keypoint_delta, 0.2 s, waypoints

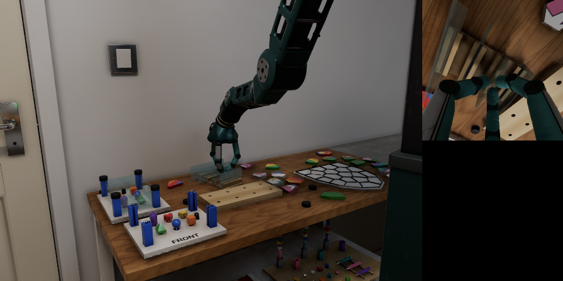R 32 328 1032, 0 100 0, 63 0 -78, 10, tips 0 -14 152, 12 7 151, -11 6 151. Base. Camera 381, -1 22 98, 100 3 0

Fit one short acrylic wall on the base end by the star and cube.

R500501499497499504503499496t500498501i502501501m496502501
